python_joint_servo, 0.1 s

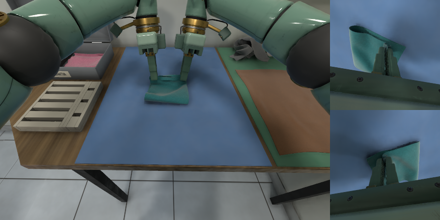R joints 126 5 -89 42 -117 134 80, 680 -60 34, -31 15 -94, -95 -4 30, 7. L joints 128 -1 -94 36 -115 135 80, 677 34 37, -30 -10 -95, 95 -2 -30, 4. Torso joints 36. Base. Head 0 49. Camera 308 0 294, 66 0 -75, 0 -100 0
right.servo_j([2.202, 0.089, -1.548, 0.734, -2.049, 2.338, 1.404])
right.gripper.move(0.007)
left.servo_j([2.240, -0.025, -1.636, 0.623, -2.015, 2.355, 1.389])
left.gripper.move(0.004)
torso.move(0.036)
base.move(0.000, 0.000, 0.000)
head.move(0.000, 0.852)

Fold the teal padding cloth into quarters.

right.servo_j([2.193, 0.088, -1.548, 0.732, -2.054, 2.325, 1.408])
right.gripper.move(0.006)
left.servo_j([2.229, -0.033, -1.641, 0.602, -2.018, 2.347, 1.378])
left.gripper.move(0.006)
head.move(0.000, 0.850)
